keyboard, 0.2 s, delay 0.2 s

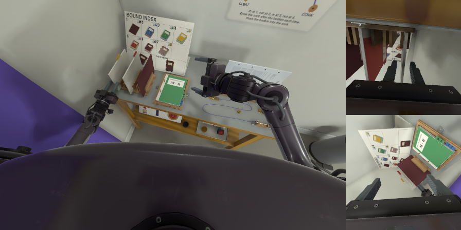R 99 425 381, -50 50 71, -5 80 -60, 110. L -346 622 491, 26 -1 97, -97 0 26, 30. Base. Camera 706, 0 91 42, 100 0 0

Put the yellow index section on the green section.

-
